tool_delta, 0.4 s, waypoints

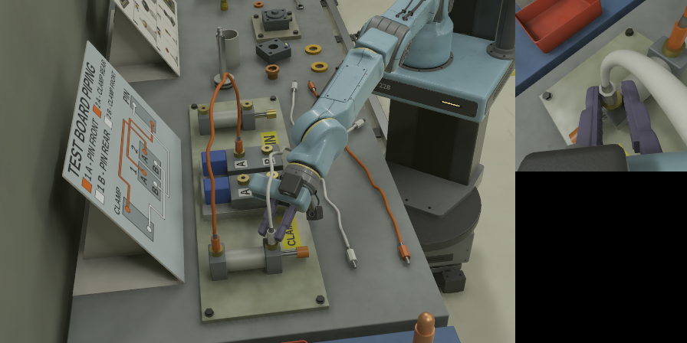R -7 824 852, -42 43 -80, -89 -2 46, 19. Base. Camera 909, -3 63 78, 100 5 0

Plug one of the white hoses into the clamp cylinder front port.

R499499496500500500508
